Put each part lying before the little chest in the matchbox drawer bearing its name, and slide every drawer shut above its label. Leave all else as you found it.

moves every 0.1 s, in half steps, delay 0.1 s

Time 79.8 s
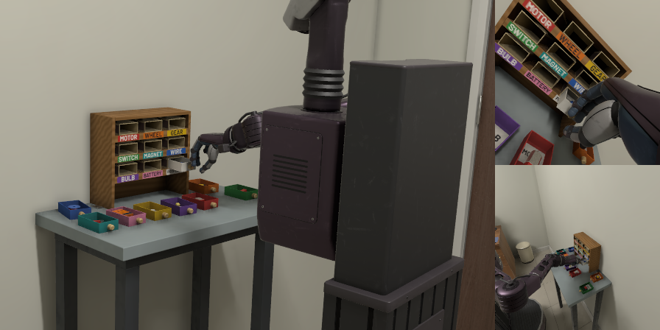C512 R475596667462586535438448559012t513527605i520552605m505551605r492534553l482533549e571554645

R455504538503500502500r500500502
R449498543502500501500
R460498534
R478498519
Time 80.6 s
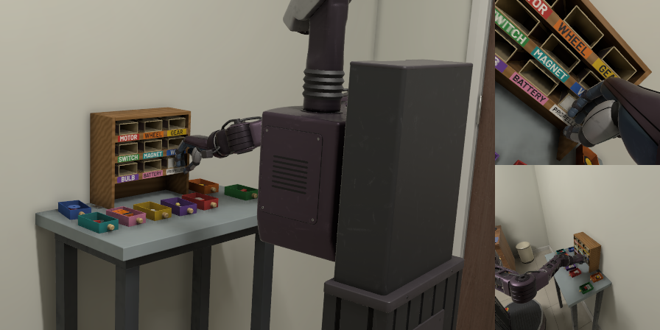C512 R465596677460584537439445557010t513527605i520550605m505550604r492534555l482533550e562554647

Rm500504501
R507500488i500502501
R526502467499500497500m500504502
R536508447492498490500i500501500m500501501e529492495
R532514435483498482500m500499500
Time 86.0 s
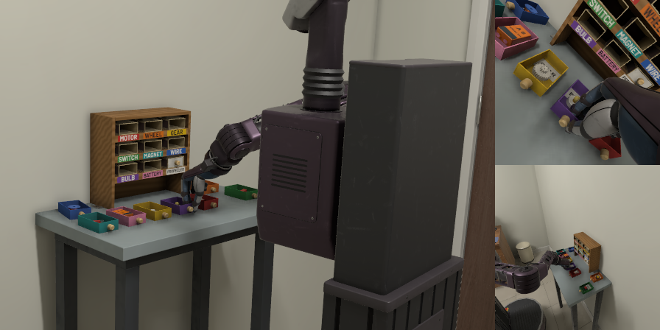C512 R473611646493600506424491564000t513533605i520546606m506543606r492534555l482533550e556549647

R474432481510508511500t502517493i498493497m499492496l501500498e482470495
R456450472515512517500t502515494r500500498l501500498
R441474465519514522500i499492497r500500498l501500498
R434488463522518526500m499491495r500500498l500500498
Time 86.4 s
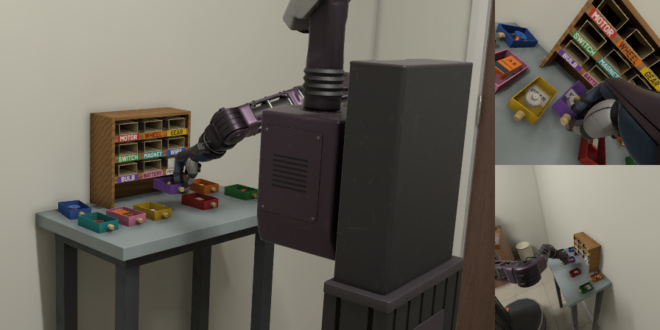C512 R463601641482597518432475569000t513535604i520546605m506543606r492534552l483533547e548545646

R434490463521518527500t501515494r500500498l500500498e408500489
R440492479515512521500e421488483
R448494496510508514500r499500498l500501498e441490484
R471498505506504506500e470496491
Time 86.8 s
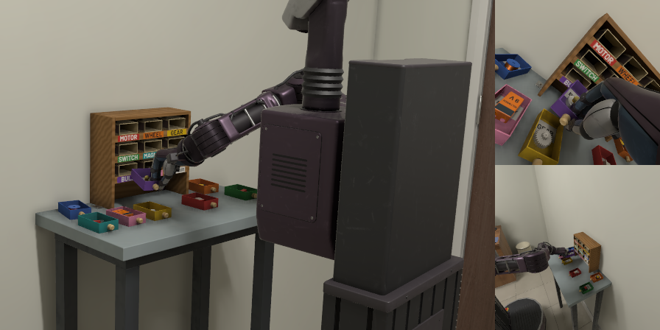C512 R451599638472592528442460571000t513535605i520545605m507543606r492534549l482533544e533544643

R489498502e489504498
R498498499502500501500r500501498l500501499e500500500
hold
hold
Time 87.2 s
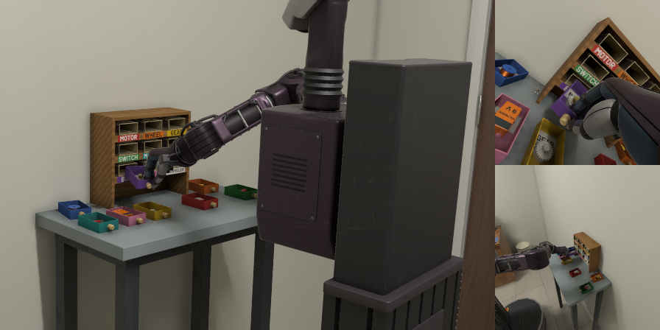C512 R451599639472591529442459571000t513535605i520545605m507543606r492535548l482534543e531544643

hold
R500498500503496502500
R497498501507492504500
R495498504510490504500
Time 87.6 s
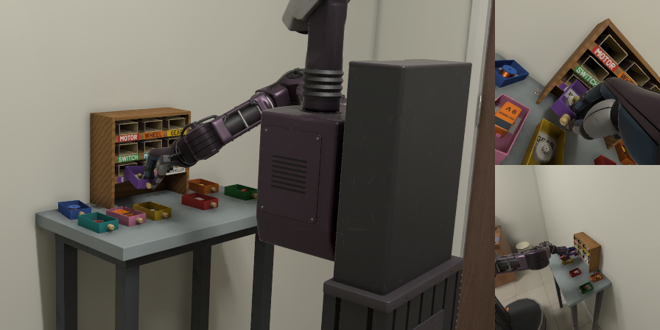C512 R450599639469590531440456568000t513535605i520545605m507543606r492535547l482535543e532544643

R492498505
R493500503502496501500
R494500501500496500500
R497500501498492496500
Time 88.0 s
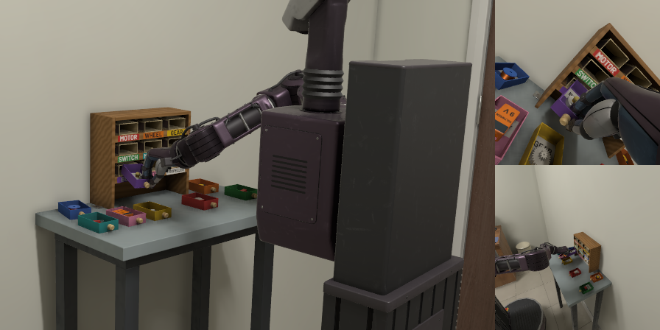C512 R449599640468589531439455565000t513535605i520545605m507543606r492535547l482535543e533545643

R497500501498488492500
R498498503496486491500
R498496503495486490500
R498494503493488489500
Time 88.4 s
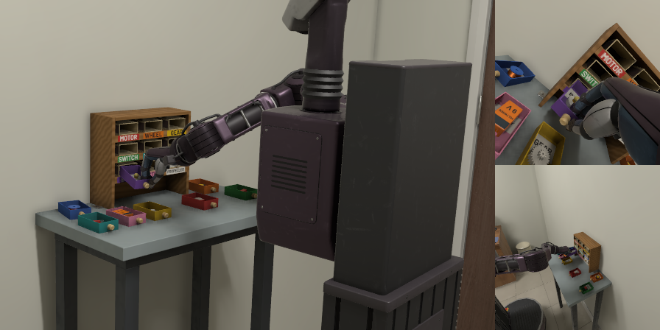C512 R449599641471592525430462560000t513535605i520545605m507543605r492535547l482535543e535543644

R498492503493490489500
R498488506490492489500
R498486506490494489500
R498488506492494490500
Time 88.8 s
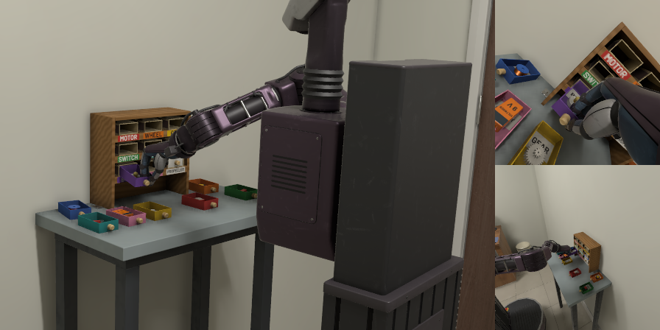C512 R449598642477595519425470558000t513535605i520545605m507543605r492535547l482535543e537540643

R496490507494494491500e500480496
R496490510494494491500
R495490508494494494500
R497492508494494494500
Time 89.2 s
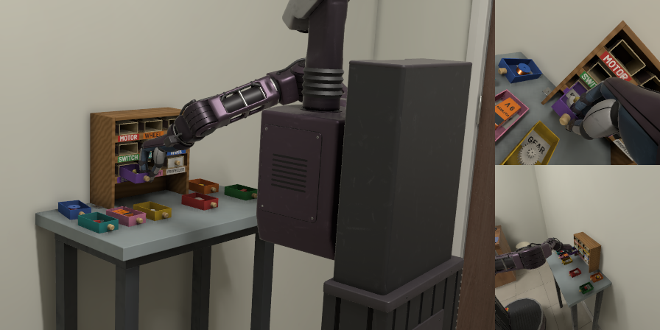C512 R448596644482597514421477556000t513535605i520545605m507543605r492535547l482535543e537537643

R497492508
R496492510
R495494508
R493496507500500500500
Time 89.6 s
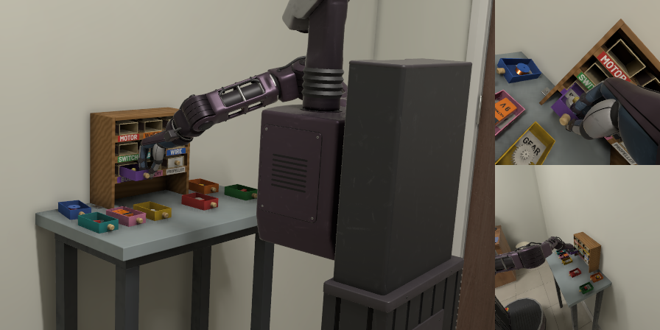C512 R447595646483598512419479555000t513535605i520545605m507543605r492535547l482535543e537536642

R491498506500502500500
R491498506
R491498506
R492498505
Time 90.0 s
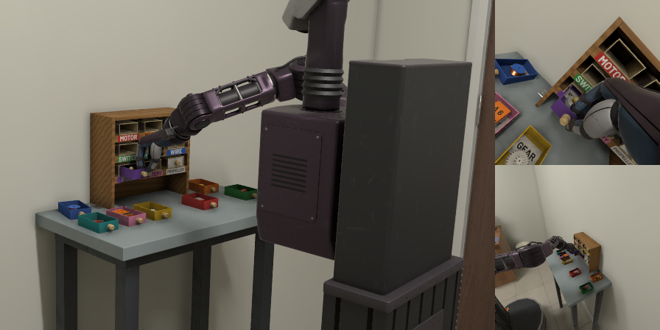C512 R446595648483598511420480556000t513535605i520545605m507543605r492535547l482535543e536536642

R495498504
hold
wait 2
Rt501509497i499496499m498495498r500501500
R502498497500498500500t500502500i500499500m500499500r500501500
